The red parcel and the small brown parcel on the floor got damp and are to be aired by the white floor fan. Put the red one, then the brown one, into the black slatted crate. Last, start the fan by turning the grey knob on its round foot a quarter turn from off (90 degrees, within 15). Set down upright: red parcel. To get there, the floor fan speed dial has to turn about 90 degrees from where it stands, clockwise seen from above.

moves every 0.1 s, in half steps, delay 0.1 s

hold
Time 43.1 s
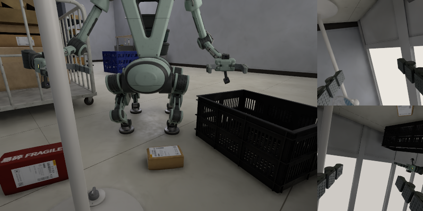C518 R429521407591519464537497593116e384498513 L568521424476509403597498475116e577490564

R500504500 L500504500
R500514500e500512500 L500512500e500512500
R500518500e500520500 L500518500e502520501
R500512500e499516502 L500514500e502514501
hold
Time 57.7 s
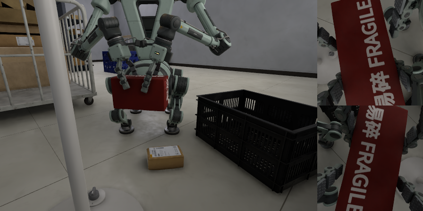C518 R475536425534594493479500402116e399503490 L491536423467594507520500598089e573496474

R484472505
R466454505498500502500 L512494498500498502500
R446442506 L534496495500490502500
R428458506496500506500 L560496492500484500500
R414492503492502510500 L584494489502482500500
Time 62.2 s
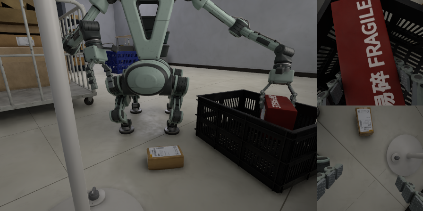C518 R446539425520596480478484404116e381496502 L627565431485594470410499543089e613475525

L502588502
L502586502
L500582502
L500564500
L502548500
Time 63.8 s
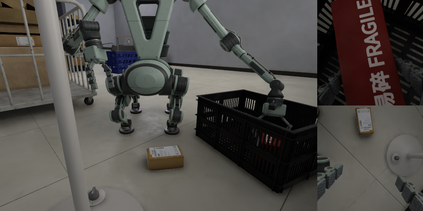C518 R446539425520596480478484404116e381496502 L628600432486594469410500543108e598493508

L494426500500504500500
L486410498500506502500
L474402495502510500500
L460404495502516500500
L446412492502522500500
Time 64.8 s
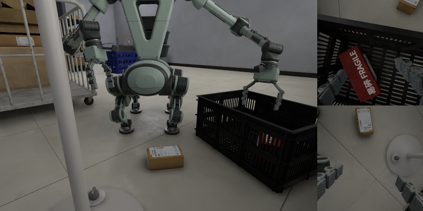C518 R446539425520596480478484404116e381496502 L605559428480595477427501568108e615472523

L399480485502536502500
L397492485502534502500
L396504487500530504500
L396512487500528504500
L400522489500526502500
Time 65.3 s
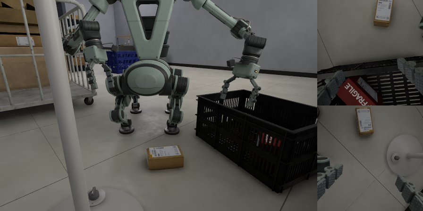C518 R446539425520596480478484404116e381496502 L576554424473595486453500588116e612477514

L402530489498522502500
L404542491498516504500
L408548491498514502500
L412554491498512502500
L414558493498508502500
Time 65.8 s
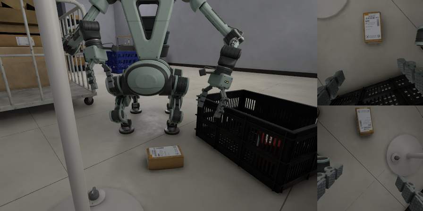C518 R446539425520596480478484404116e381496502 L549564422469595492472499596116e600491504

L416562495500508502500
L420562495500508500500
L420564495498506500500
L420564495498506500500
L422562495498506502500
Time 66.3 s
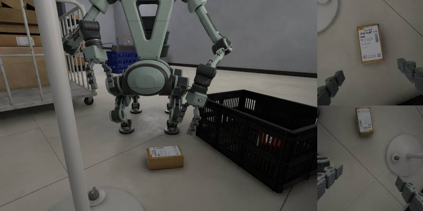C518 R446539425520596480478484404116e381496502 L525582420468594494480499598116e582502496

L426558494498506502500
L442546496498506500500
L460530497498506500500
L482514499
L496504500
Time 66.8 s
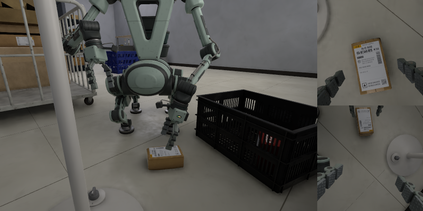C518 R446539425520596480478484404116e381496502 L507596418466594496487500599116e567507490

hold
hold
L496514498
L492532498
L488546498
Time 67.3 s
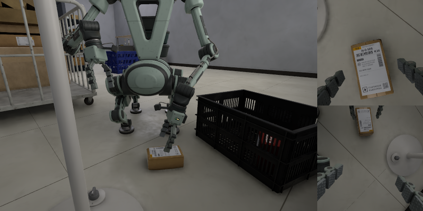C518 R446539425520596480478484404116e381496502 L506599418466594496487500599116e565507489

L488556496
L486554496500498500500
L488546496
L490536496
L494526496
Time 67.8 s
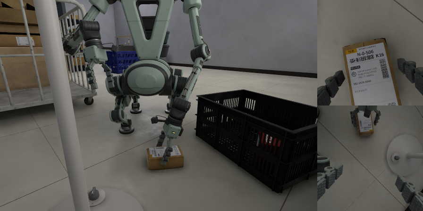C518 R446539425520596480478484404116e381496502 L503613417466594496486499599116e554508484

L498514500
hold
hold
L502500500500498500460
L500502500500500500460
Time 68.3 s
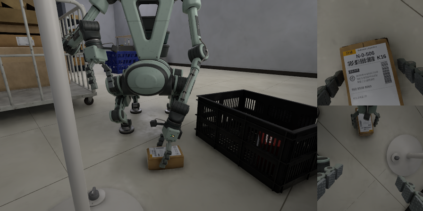C518 R446539425520596480478484404116e381496502 L502615417466594495486500599116e551508483

L500500500500500500460
hold
hold
L500502500500500500460
L500502500500500500460
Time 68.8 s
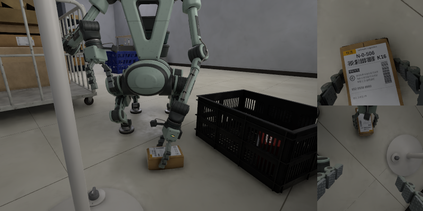C518 R446539425520596480478484404116e381496502 L502615417466594495485500599097e551508483

L500500498500500500460
L500500500500500500490
L500500500500500500490
L500500500500500500490
hold
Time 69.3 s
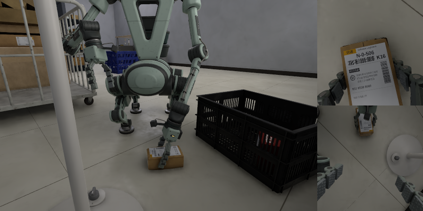C518 R446539425520596480478484404116e381496502 L502615417466594495485500599086e551508483

hold
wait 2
L500478500
L502452500
L504424502500498500500
L506406504
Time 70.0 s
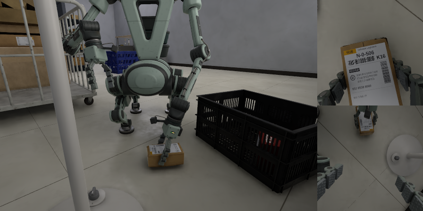C518 R446539425520596480478484404116e381496502 L502610417466594495485500599086e555508485

L512398506500498500500
L518398507500496502500
L524400513
L531402517502498502500
L541406519502498500500
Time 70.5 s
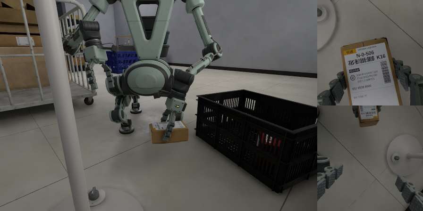C518 R446539425520596480478484404116e381496502 L507583419467594493482501598086e572506493

L549412524502498500500
L559420530502496502500
L567428532
L575440535502498500500
L583452541502498500500
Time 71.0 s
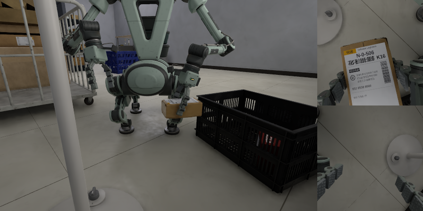C518 R446539425520596480478484404116e381496502 L522559427466594492479501598086e591497501

L587462543502496500500
L589470543
L594476545502498500500
L594478547502496500500
L594478547500494500500
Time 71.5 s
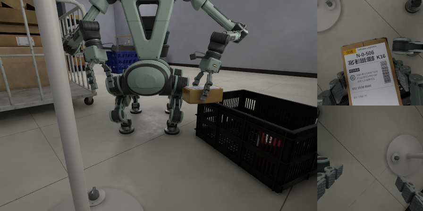C518 R446539425520596480478484404116e381496502 L546549439467594491476500597086e611479515

L590480545500492500500
L573484538502492500500e542384511
L555490528502494498500e530402499
L547492524502494498500e513446518
L553492526500492500500e492502566
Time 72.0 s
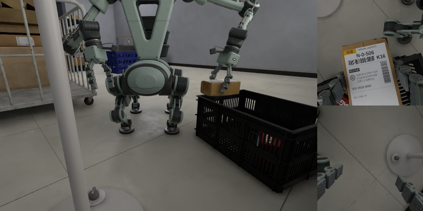C518 R446539425520596480478484404116e381496502 L568544450467594489469500595086e625448523

L573494538500484500500e466552617
L586498545502476498500e444572634
L580506545502468498500e434572614
L565518540502464498500e433566588
L549528530502464498500e438560562
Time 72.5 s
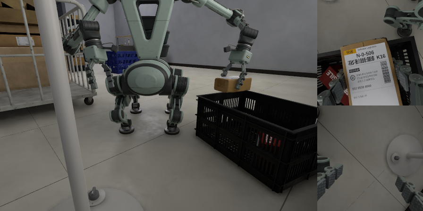C518 R446539425520596480478484404116e381496502 L587542460469594483452500588086e615459551

L531530519502468498500e447552540
L514526510500474498500
L504520502500484500500
L500510500500492500500
hold
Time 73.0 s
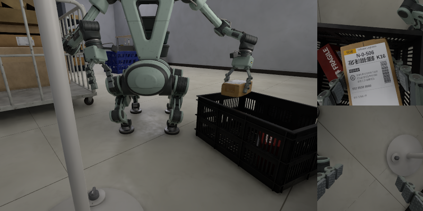C518 R446539425520596480478484404116e381496502 L595549465475594476431500572086e603470562

hold
hold
L500518500
L500542500
L500564500
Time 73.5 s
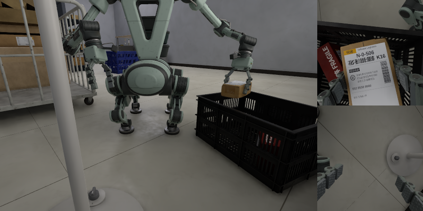C518 R446539425520596480478484404116e381496502 L595551465476594476430500571086e602471561

L500578500
L500588500
L502590500
L500592502
L500592502
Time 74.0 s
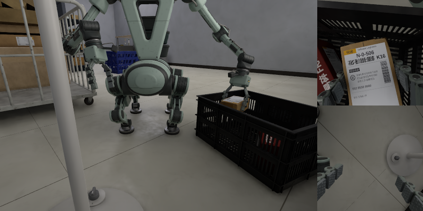C518 R446539425520596480478484404116e381496502 L595574465475594476430500571086e599480556

L500592500e469548469
L500590500e467548465
L500588502e471544463
L500584502
L500568500
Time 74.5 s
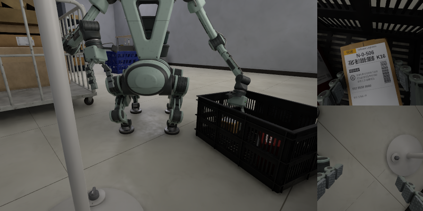C518 R446539425520596480478484404116e381496502 L595600465475594476430500571086e591493546

L500550500
L502534500
L500524502502500500522
L500512500
L500504500500500498500
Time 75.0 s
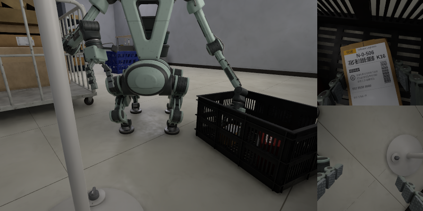C518 R446539425520596480478484404116e381496502 L595614465475594476430500571086e586499538

hold
hold
hold
hold
hold
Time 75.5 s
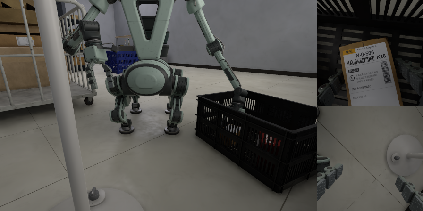C518 R446539425520596480478484404116e381496502 L595614465476594476430500571108e586500538

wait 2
L500476500
L500450500
L500424496
L496406494498500502500
L492398492
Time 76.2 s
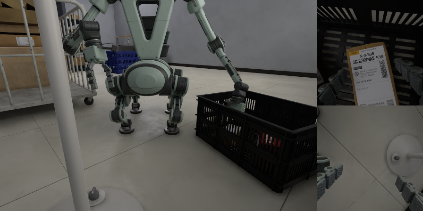C518 R446539425520596480478484404116e381496502 L595604465476594476430500571108e590495544

L488396490498500504500e525458537
L483396485e521462531
L479398481498498502500e521464523
L475400475496498504500e519470517
L469402471496500504495e516476509
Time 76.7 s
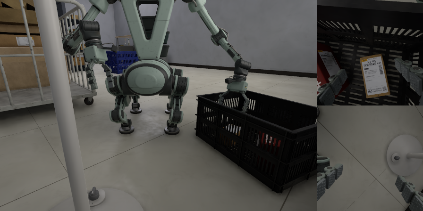C518 R446539425520596480478484404116e381496502 L591575461475593474429501570108e597483555

L463406465496500504500
L457410461496500504492
L448418454496498504500
L442426446494498504490
L436436442494498506500
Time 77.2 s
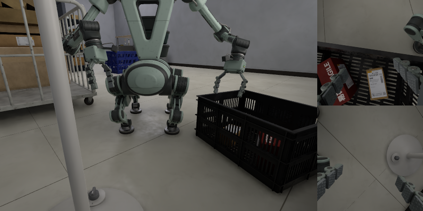C518 R446539425520596480478484404116e381496502 L580550452473592470428502569100e601479554

L432444440494498506497
L430452436494498506500
L428458434494498506497e492538432
L426460434492498506500e482542431
L424462435492498506500e478540429
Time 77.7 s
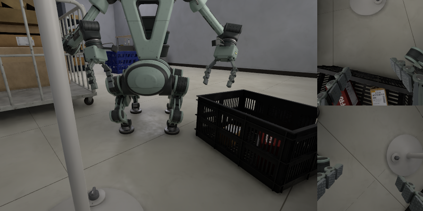C518 R446539425520596480478484404116e381496502 L561535434470589465426502568091e602486538

L424462435492498506500e473538425
R500500496498502500495 L424460435490498506493e467538425
R501500480496512500500 L424460435490498508500e459536425
R505498458494522496484 L426460434490498508500e455532425
R506498434490532492500 L426460436490498508500e452528428
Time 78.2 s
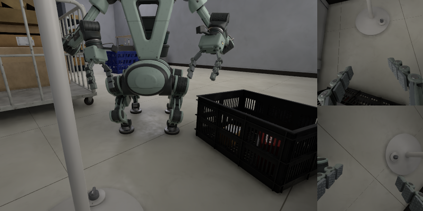C518 R446539423519596478474483405116e382497501 L539524416466584458425503566084e593497516

R507496416486542490475 L426460436490496508500
R507496406482546489500 L426460436490496508500
R509498402479548485483 L424460437490498508500
R509502402481548481500 L424460437490498508500
R507504402481546481500 L426460436488496508500
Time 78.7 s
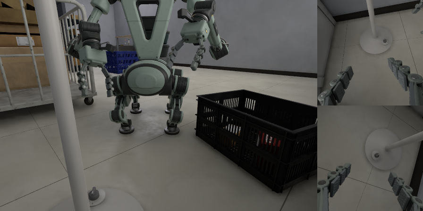C518 R448538399516589458438476425086e394502495 L518513398462578450423503563084e579503495

R507504402479544479500 L426458436488496508500
R509506404477544477500 L426458438490496510500
R507508404477542475500 L426458436488496510500
R509510404479540473500 L426460436488496510500
R507512408479536473500 L424460439488498510500
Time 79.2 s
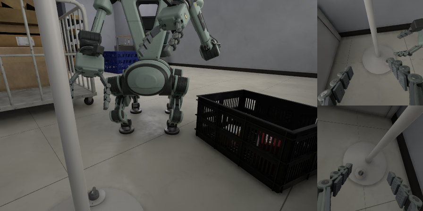C518 R450540372512577437409483462084e412506489 L497501380458569441420503560084e562502477

R507512416481530475500 L426460438488498510500e432486456
R506512436485522482500 L426460436488496510500
R505510458490514488500 L426462434488496510500
R501506480 L428464436488496510500
R500502494 L432468442488496510500
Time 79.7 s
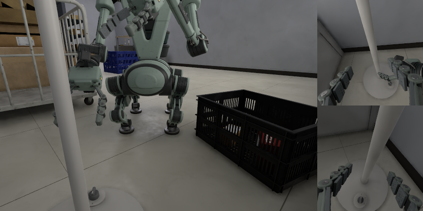C518 R452543352509565424401500488084e425505481 L476489362454559434419501558084e544497464

L446476454490496508500
L465488465492498506500
R500500500 L483498483
L498504494498500502500
hold
